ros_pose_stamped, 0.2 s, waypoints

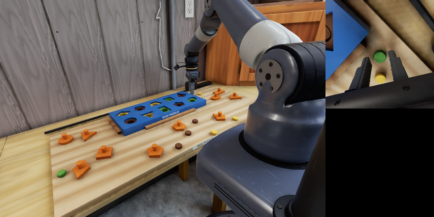R 622 -230 44, 0 0 -100, 88 -48 0, 33. Base. Camera -75 392 372, 78 -47 -42, -54 -84 -6
pose: {position: {x: 0.6219, y: -0.2304, z: 0.0440}, orientation: {x: -0.861, y: -0.508, z: -0.001, w: 0.002}}
gripper: {position: 0.0334}
base: {forward: 0.0000, left: 0.0000, turn_left: 0.000}

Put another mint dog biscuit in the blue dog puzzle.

pose: {position: {x: 0.6218, y: -0.2301, z: 0.0379}, orientation: {x: -0.861, y: -0.508, z: -0.001, w: 0.001}}
base: {forward: 0.0002, left: -0.0001, turn_left: 0.000}
